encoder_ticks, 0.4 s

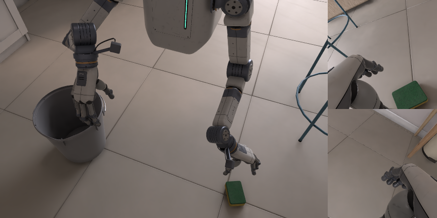R joints 34 32 -29 125 41 -101 51, 415 -93 473, -13 23 -96, 99 4 -13, 85, tips 15 -3 124, 21 97 125, 4 97 125, -12 98 122, -28 98 106. L joints -7 13 -2 85 -23 -89 125, 292 358 168, 15 7 -99, 44 -90 1, 92, tips 15 7 124, 21 -99 126, 4 -101 126, -13 -102 122, -28 -101 104. Torso joints 99. Camera 796 273 1079, -58 -25 -78, -39 92 -1
2435,2410,1720,3469,2510,904,2629,85,15,-3,124,21,97,125,4,97,125,-12,98,122,-28,98,106,1966,2196,2023,3012,1783,1041,3468,92,15,7,124,21,-99,126,4,-101,126,-13,-102,122,-28,-101,104,99

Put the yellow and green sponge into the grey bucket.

2443,2407,1722,3471,2515,895,2631,85,15,-3,124,21,96,125,4,97,125,-12,97,122,-28,98,106,1962,2196,2026,3029,1783,1030,3461,92,15,7,125,21,-101,125,4,-101,126,-13,-102,122,-28,-101,104,56
